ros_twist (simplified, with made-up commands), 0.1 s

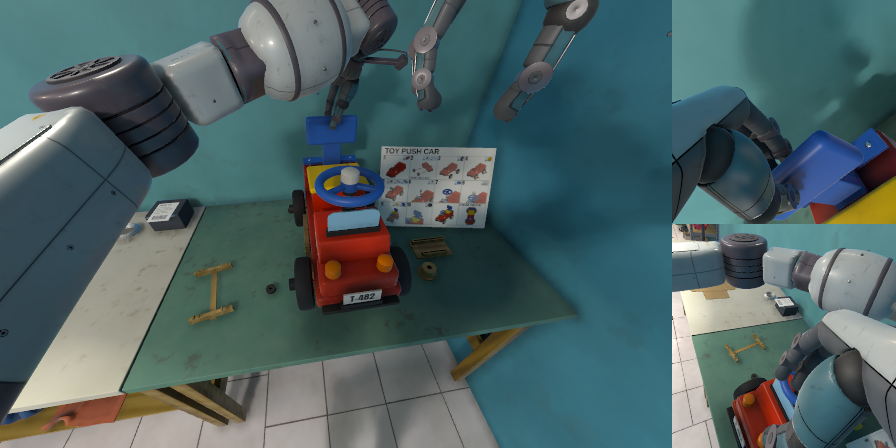R 450 -185 1362, -19 16 -97, 69 72 -2, 53, tips 21 21 153, 34 95 155, 9 94 154. L 900 -106 1209, 0 33 -94, -100 -3 -2, 16, tips 21 -39 153, 33 -76 155, 9 -76 154. Base. Head -9 41. Camera 214 -13 1414, 74 -11 -66, -15 -99 0

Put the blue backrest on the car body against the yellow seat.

right_twist: {linear: {x: 0.000, y: 0.000, z: 0.000}, angular: {x: 0.00, y: 0.00, z: 0.00}}
right_gripper: {position: 0.053}
right_thumb: {thumb_x: 0.000, thumb_y: 0.000, thumb_z: 0.000}
right_index: {index_x: 0.000, index_y: 0.000, index_z: 0.000}
right_middle: {middle_x: 0.000, middle_y: 0.000, middle_z: 0.000}
left_twist: {linear: {x: 0.000, y: 0.001, z: -0.021}, angular: {x: 0.00, y: 0.00, z: 0.00}}
left_gripper: {position: 0.002}
left_thumb: {thumb_x: 0.000, thumb_y: 0.000, thumb_z: 0.000}
left_index: {index_x: 0.000, index_y: 0.000, index_z: 0.000}
left_middle: {middle_x: 0.000, middle_y: 0.000, middle_z: 0.000}
cmd_vel: {linear: {x: 0.000, y: 0.000}, angular: {z: 0.00}}
head: {pan: 0.00, tilt: 0.00}
